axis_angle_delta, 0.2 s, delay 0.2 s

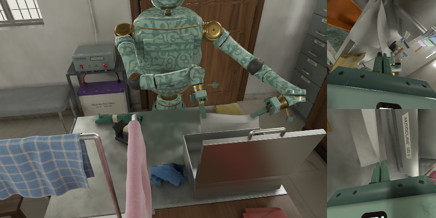R 481 150 95, 54 17 -82, 83 3 56, 2. L 489 390 90, 9 -88 -46, 52 -35 78, 2. Base. Camera 1332 -43 769, -81 0 -59, 2 100 -3

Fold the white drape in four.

right position: 2.0 0.0 1.7; rotation: -0.04 0.99 -0.16 5.4; gripper: 0.3
left position: 2.0 0.0 1.8; rotation: -0.27 0.66 0.70 14.0; gripper: 0.3
base: 0.0 0.0 0.0
